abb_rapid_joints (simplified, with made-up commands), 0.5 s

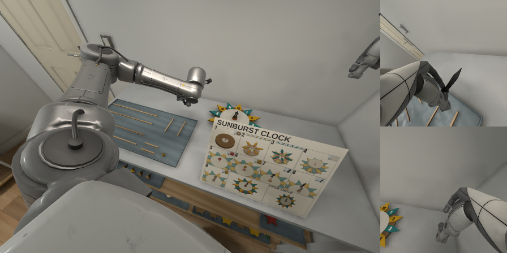R joints 99 53 -74 72 -98 71 -128, 760 -131 1264, 1 14 -99, 99 -10 0, 17, tips 16 28 122, 18 74 124, 7 47 80, -11 44 72. L joints 66 72 -84 112 55 -93 135, 620 431 973, -1 -2 -100, -27 -96 2, 5, tips 17 -37 122, 19 -67 123, 7 -48 68, -11 -46 60. Torso joints 788. Base. Head 35 48. Camera 121 47 1485, 54 38 -75, 57 -82 0
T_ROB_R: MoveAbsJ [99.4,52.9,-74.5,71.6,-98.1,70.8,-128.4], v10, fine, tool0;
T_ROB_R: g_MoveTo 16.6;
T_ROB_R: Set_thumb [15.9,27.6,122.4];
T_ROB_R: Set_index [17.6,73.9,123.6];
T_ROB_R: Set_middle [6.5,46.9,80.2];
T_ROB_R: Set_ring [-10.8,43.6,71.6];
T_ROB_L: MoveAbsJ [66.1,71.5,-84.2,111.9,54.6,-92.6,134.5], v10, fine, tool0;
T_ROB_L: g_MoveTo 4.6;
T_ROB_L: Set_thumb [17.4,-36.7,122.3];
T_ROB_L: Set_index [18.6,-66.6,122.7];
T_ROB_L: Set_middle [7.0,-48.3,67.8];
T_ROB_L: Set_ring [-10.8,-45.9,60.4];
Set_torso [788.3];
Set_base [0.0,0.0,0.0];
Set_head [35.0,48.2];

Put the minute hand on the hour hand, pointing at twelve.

T_ROB_R: MoveAbsJ [99.1,52.9,-74.6,72.1,-98.3,70.5,-128.1], v10, fine, tool0;
T_ROB_R: g_MoveTo 16.7;
T_ROB_R: Set_thumb [16.1,28.2,122.5];
T_ROB_R: Set_index [17.3,73.2,123.5];
T_ROB_R: Set_middle [6.4,47.4,80.0];
T_ROB_R: Set_ring [-10.8,43.5,71.9];
T_ROB_L: MoveAbsJ [73.0,52.3,-84.0,99.4,58.4,-99.8,137.5], v300, fine, tool0;
T_ROB_L: g_MoveTo 0.0;
T_ROB_L: Set_thumb [17.4,-41.7,120.3];
T_ROB_L: Set_index [19.3,-61.9,120.9];
T_ROB_L: Set_middle [7.0,-48.4,67.7];
T_ROB_L: Set_ring [-11.6,-47.0,60.0];
Set_torso [792.0];
Set_base [0.1,0.0,0.0];
Set_head [35.1,48.2];
